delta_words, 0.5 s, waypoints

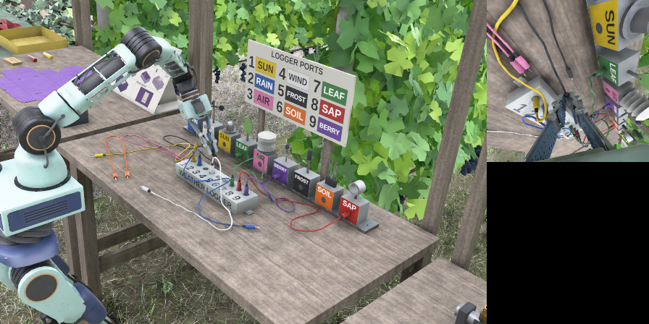R -72 837 1737, 40 86 -31, 85 -22 48, 11. Base. Camera 922, 2 45 89, 100 -5 0

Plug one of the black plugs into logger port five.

R right 11 up 64 near 39 tipaway 38 cw 25 tipleft 2 close 11 B500500500
